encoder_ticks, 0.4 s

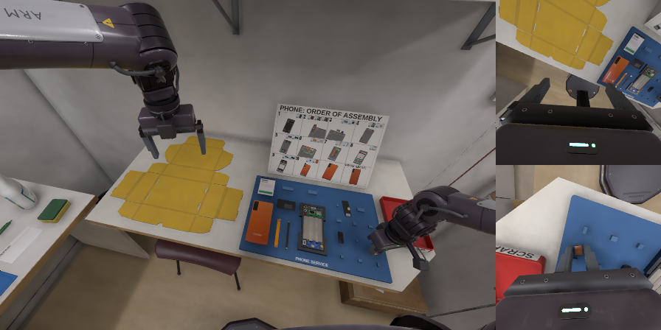R joints 80 88 -118 103 -53 -8 101, 318 -463 20, 0 0 -100, -3 100 0, 22. L joints 133 15 -131 88 -64 42 157, 536 111 339, 0 0 -100, 0 -100 0, 110. Torso joints 852. Base. Camera 134 -13 702, 67 -9 -74, -13 -99 0
2956,3050,710,3217,1447,1957,3192,22,3561,2223,553,3045,1316,2527,3829,110,852,0,0,2048

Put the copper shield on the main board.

2959,3055,714,3222,1438,1956,3192,11,3561,2223,553,3045,1316,2527,3830,110,852,0,0,2048
